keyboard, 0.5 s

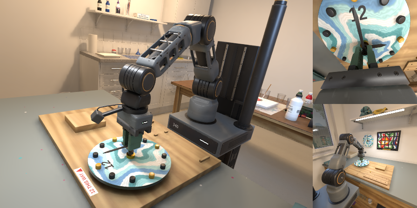R -33 301 494, 0 100 1, -64 -1 77, 15. Base. Camera 393, 4 33 94, 99 -12 0

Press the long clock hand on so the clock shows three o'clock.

> f10 x15
